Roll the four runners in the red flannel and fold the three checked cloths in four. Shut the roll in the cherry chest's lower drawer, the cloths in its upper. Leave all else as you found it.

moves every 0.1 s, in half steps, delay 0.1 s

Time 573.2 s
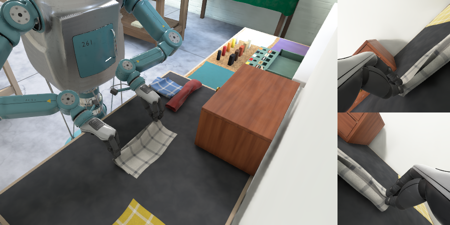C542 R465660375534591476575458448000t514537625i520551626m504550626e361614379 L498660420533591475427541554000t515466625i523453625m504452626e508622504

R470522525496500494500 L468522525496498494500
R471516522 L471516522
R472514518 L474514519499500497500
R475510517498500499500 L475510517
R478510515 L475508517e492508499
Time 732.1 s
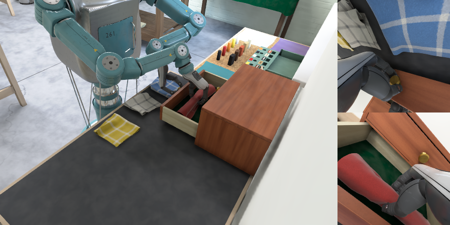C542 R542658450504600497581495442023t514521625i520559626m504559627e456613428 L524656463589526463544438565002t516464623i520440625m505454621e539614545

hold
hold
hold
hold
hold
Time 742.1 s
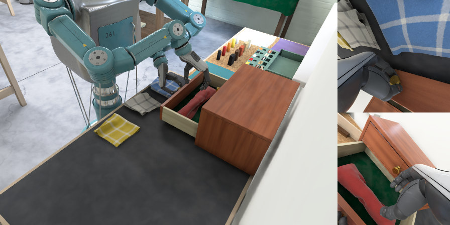C542 R533633443500600499592500461051t515514624i521580626m504580625e451602415 L524656463589526463544438565002t516464623i520439625m505453621e539614545

R433484455497464503500
R433484455497464503500
R434486458497466501500e423486454
R434490464498466499500
R436492471499466497500
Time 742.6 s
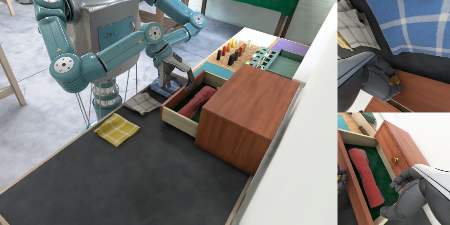C542 R516629432500600496600500492051t515514624i521580626m504580625e431601400 L524656463589526463544438564002t516464623i520439625m505453621e539614545

R437498480499466496500
R438504484500466494500
R437506486501466492500
R437506486501466492500
R439504487500466494500
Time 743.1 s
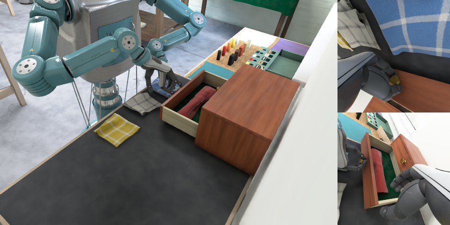C542 R499628426507600495597494524051t515514624i521580626m504580625e408600394 L524656463589526463544438565002t516464623i520439625m505453621e539614545

R439504487500466494500
R439506487500468494500
R443506488500470494500
R459504490502476494500
R473502493501484496500 Lt506475489
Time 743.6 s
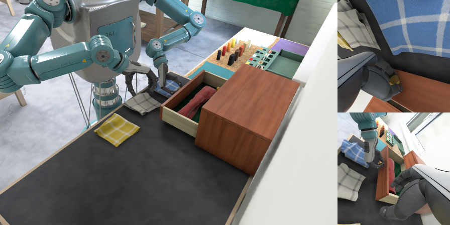C542 R483630423515599498585488551051t515514624i521580626m504580625e388597393 L524656463589526463544438565002t516464623i520439625m505453621e539614545

hold
R496500499500498500500
hold
hold
Lt503475489i500521491
L504500495
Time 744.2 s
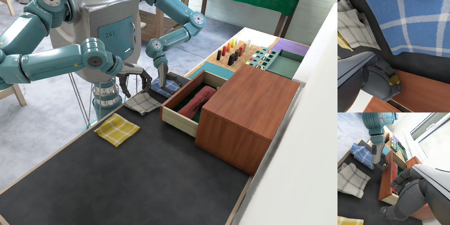C542 R479630422517599500581486558051t515514624i521580626m504580625e384596394 L524656463589526463544438564002t516464623i520440625m505453621e539613545

L512500491
L521500484t502478490i498519492m500500501
L529500478t503475489i497521491m500501500
L534500476
L535500474t502478490i499519492
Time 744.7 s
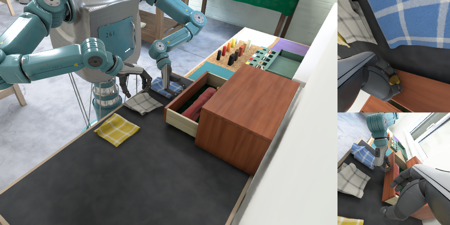C542 R479630422517599500581486557051t515514624i521580626m504580625e384596394 L529656460590526464544438565002t516464623i520440625m505454620e540612545

L535500474t503476490i501520492
L535500474t503475489i501521491
L535500474
L535502474
L535502474
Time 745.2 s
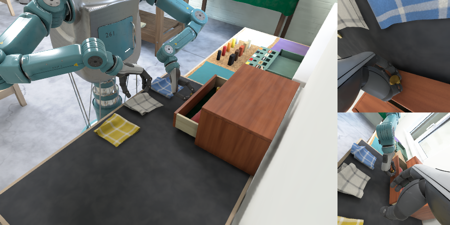C542 R479630422517599500581486557051t515514624i521580626m504580625e384596394 L538656453590525464544438565001t516463622i526441625m505454620e541610544

L533500473
L533500473i493518492
L533500473
L533500473
L533500473
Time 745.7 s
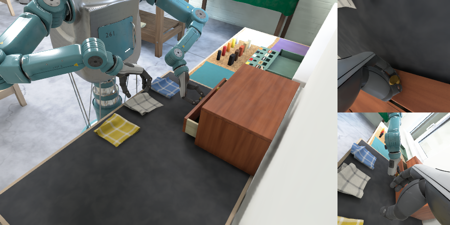C542 R479630422517599500581486557051t515514624i521580626m504580625e384596394 L548656447590525464544438565001t515463622i521440625m504454620e541608541

L531500473
L528500474
L522500480
L514500486
hold
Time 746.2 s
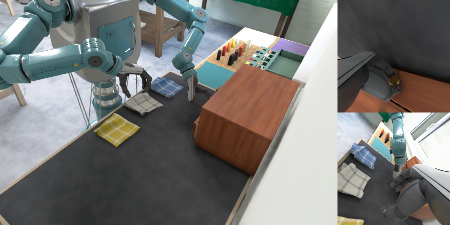C542 R479630422517599500581486557051t515514624i521580626m504580625e384596394 L555656441590526464544437565001t515463622i520440625m504454620e541606538

hold
hold
L499500496
L502500494
L503500492
L503500492
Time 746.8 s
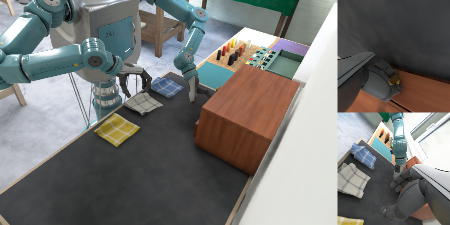C542 R479630422517599500581486557051t515514624i521580626m504580625e384596394 L557656440590526464544437565001t515463622i520440625m504454620e541606538

L503500492
L505500491
L505500491
L503500492
L503500492
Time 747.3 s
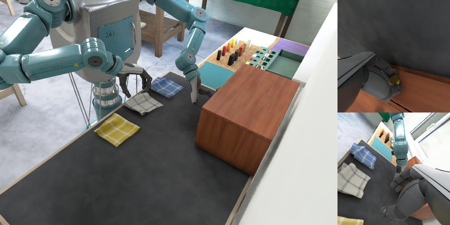C542 R479630422517599500581486557051t515514624i521580626m504580625e384596394 L558656439590526464544437565001t515463622i520440625m504454620e541606537

L503500492
L503500491
L503500492
L503500492
L503500491
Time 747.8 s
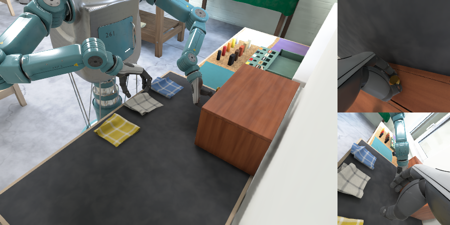C542 R479630422517599500581486557051t515514624i521580626m504580625e384596394 L560656438590526464544437565001t515463622i520440625m504454620e540605536

L506500489
L501500498500500500500
L499500497
hold
hold
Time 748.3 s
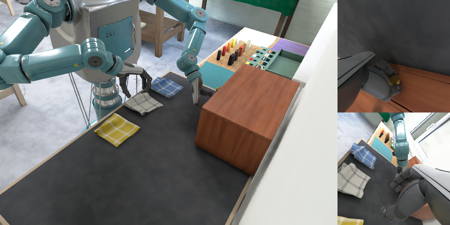C542 R479630422517599500581486557051t515514624i521580626m504580625e384596394 L560656438590525465543437565001t515463622i520440625m504454620e540605536

hold
hold
L500500500500500500500
hold
hold
hold
L500500500500500500500
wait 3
Lt503479491i500518493
Lt501491497i500508498
Lt500501500i499500500m500499500
Li499499500
Lt500502500i499498500m500498500
Lt500502500i499498500m500497500
Lt500505500i499495500m500493501
Lt500513501i500488500m500482503
Lt500522502i500481500m500474504
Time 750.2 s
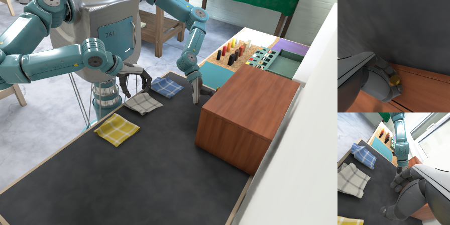C542 R479630422517599500581486557051t515514624i521580626m504580625e384596394 L560656438590525465543437564008t515466622i520436625m504451620e540605536

Lt500516502i501483500m500468504
Lt500506501i501495500m500471503
Li501503500m500476502
Lm500483501
Lm500490502
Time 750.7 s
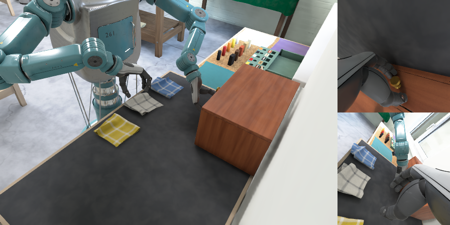C542 R479630422517599500581486557051t515514624i521580626m504580625e384596394 L559656439590526464544437564051t515484624i521420625m505417623e540605536

Lm499495502
L506500496497500501500m499498503
L505502493497500503500m499500503
L503500492497500503500m498502503
L504500495497500501500m498502503
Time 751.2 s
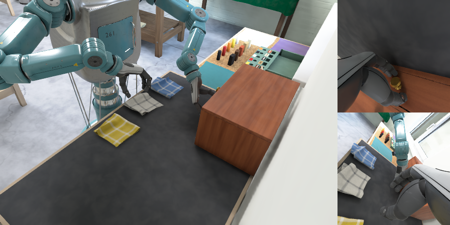C542 R479630422517599500581486557051t515514624i521580626m504580625e384596394 L559656438589527463546438564050t515483624i521422625m505414625e541605536

L504498495m498502502
Lm498502501
L505496498m498503500
L503496497m498503500
L503498497m499504500
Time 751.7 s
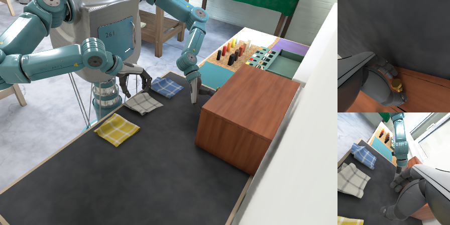C542 R479630422517599500581486557051t515514624i521580626m504580625e384596394 L558657438588528462547439564048t515483625i521422625m504418627e541606537

L503498499500500500500m499504500
Lm500504499
hold
Lm500503499
hold
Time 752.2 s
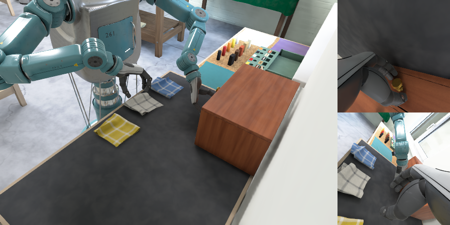C542 R479630422517599500581486557051t515514624i521580626m504580625e384596394 L558657438588528462547439564046t515483625i521422625m503423625e541606537

Lm500501500
hold
Lm501500500
L502502501
hold
Lm500499500
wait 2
L497500501m500499500
L492500506
L485498512m500499500
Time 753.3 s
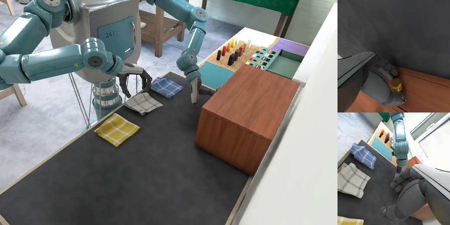C542 R479630422517599500581486557051t515514624i521580626m504580625e384596394 L558657438588528462547439564046t515483625i521422625m504423625e541606537

L480494514
L480486514
L483476513
L488462509
L492450506
